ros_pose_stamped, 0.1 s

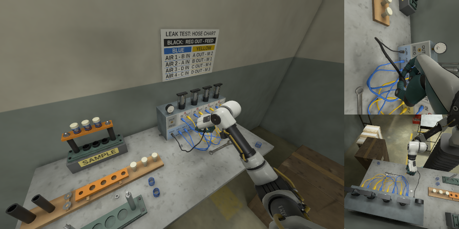R 503 -407 1025, 25 -37 -89, 61 78 -15, 3, tips 18 34 107, 18 59 109, 7 45 62, -10 43 55, -22 42 50. Base. Head -22 33. Camera 83 -39 1500, 77 -31 -56, -38 -93 0
pose: {position: {x: 0.5033, y: -0.4073, z: 1.0246}, orientation: {x: 0.303, y: 0.924, z: -0.140, w: 0.184}}
gripper: {position: 0.0034}
thumb: {thumb_x: 0.0182, thumb_y: 0.0336, thumb_z: 0.1066}
index: {index_x: 0.0183, index_y: 0.0586, index_z: 0.1091}
middle: {middle_x: 0.0066, middle_y: 0.0453, middle_z: 0.0623}
ring: {ring_x: -0.0098, ring_y: 0.0433, ring_z: 0.0551}
little: {little_x: -0.0222, little_y: 0.0420, little_z: 0.0504}
base: {forward: 0.0000, left: 0.0000, turn_left: 0.000}
head: {pan: -0.385, tilt: 0.578}

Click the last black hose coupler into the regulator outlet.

pose: {position: {x: 0.5265, y: -0.3769, z: 1.0333}, orientation: {x: 0.200, y: 0.948, z: -0.094, w: 0.228}}
gripper: {position: 0.0000}
thumb: {thumb_x: 0.0211, thumb_y: 0.0582, thumb_z: 0.0895}
index: {index_x: 0.0245, index_y: 0.0324, index_z: 0.0880}
middle: {middle_x: 0.0066, middle_y: 0.0455, middle_z: 0.0615}
ring: {ring_x: -0.0103, ring_y: 0.0429, ring_z: 0.0548}
little: {little_x: -0.0215, little_y: 0.0412, little_z: 0.0500}
base: {forward: -0.0002, left: 0.0000, turn_left: 0.000}
